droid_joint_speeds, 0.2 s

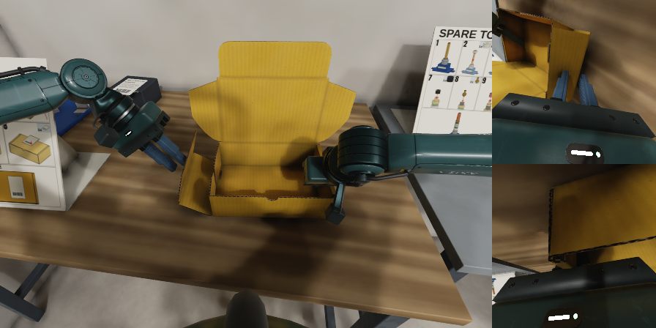R joints 92 47 -103 120 -128 73 -97, 488 -168 23, 53 -2 -85, 2 100 -1, 9. L joints 93 51 -95 93 122 -66 33, 488 147 84, -4 -59 -81, 3 81 -59, 22. Torso joints 261. Base. Head 0 42. Camera 112 0 416, 74 0 -67, 0 -100 0

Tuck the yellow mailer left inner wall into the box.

[0.00, 0.00, 0.00, 0.00, 0.00, 0.01, 0.00, 1.00, -0.13, -0.19, 0.10, 0.08, 0.01, 0.29, 0.16, 0.44, 0.000, 0.000, 0.000, 0.00, 0.00, 0.00]
